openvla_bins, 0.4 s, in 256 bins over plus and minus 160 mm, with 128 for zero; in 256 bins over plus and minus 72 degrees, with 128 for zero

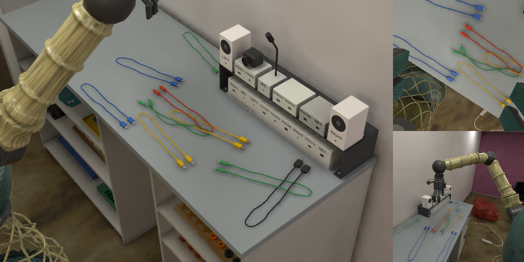R -192 -385 1861, 5 73 68, 84 34 -42, 112. Base. Camera 2202, -4 -73 -68

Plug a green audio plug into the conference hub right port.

129 129 127 128 128 128 255 160 125 110
